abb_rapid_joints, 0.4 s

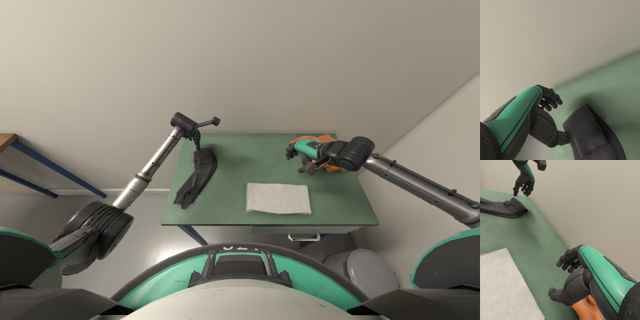R joints 10 64 -32 126 39 -50 27, 413 -198 949, 8 3 -100, 90 42 9, 46, tips 15 16 124, 21 77 125, 4 78 125, -13 78 122, -28 80 109. L joints 28 19 -29 83 4 -73 44, 567 191 882, -3 0 -100, -95 -30 3, 58, tips 15 -11 125, 21 -83 125, 4 -83 125, -13 -83 121, -28 -86 109. Torso joints 372. Base. Head 0 53. Camera 84 0 1420, 59 0 -81, 0 -100 0
T_ROB_R: MoveAbsJ [9.7,64.4,-31.8,125.8,38.5,-49.6,27.4], vmax, fine, tool0;
T_ROB_R: g_MoveTo 46.3;
T_ROB_R: Set_thumb [14.7,16.1,124.5];
T_ROB_R: Set_index [21.1,77.0,125.3];
T_ROB_R: Set_middle [4.0,77.7,125.1];
T_ROB_R: Set_ring [-12.8,78.2,121.6];
T_ROB_R: Set_little [-27.8,79.5,109.3];
T_ROB_L: MoveAbsJ [28.0,18.6,-28.9,83.2,3.9,-73.0,43.9], vmax, fine, tool0;
T_ROB_L: g_MoveTo 57.5;
T_ROB_L: Set_thumb [15.0,-10.6,124.6];
T_ROB_L: Set_index [20.8,-83.2,125.2];
T_ROB_L: Set_middle [4.0,-82.9,125.2];
T_ROB_L: Set_ring [-12.5,-83.4,121.2];
T_ROB_L: Set_little [-27.7,-85.7,109.1];
Set_torso [371.6];
Set_base [0.0,0.0,0.0];
Set_head [0.1,52.7];

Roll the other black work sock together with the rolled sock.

T_ROB_R: MoveAbsJ [9.8,64.3,-31.8,125.6,38.7,-49.6,27.3], vmax, fine, tool0;
T_ROB_R: g_MoveTo 46.2;
T_ROB_R: Set_thumb [14.7,15.9,124.5];
T_ROB_R: Set_index [21.2,76.4,125.2];
T_ROB_R: Set_middle [4.0,77.7,125.0];
T_ROB_R: Set_ring [-12.8,78.3,121.6];
T_ROB_R: Set_little [-27.8,79.0,109.3];
T_ROB_L: MoveAbsJ [30.0,18.0,-28.2,80.1,6.1,-73.2,42.1], vmax, fine, tool0;
T_ROB_L: g_MoveTo 57.6;
T_ROB_L: Set_thumb [15.1,-10.6,124.6];
T_ROB_L: Set_index [20.8,-83.7,125.2];
T_ROB_L: Set_middle [4.1,-82.9,125.2];
T_ROB_L: Set_ring [-12.5,-83.5,121.2];
T_ROB_L: Set_little [-28.0,-85.8,109.0];
Set_base [-0.1,0.0,0.0];
Set_head [0.1,52.6];
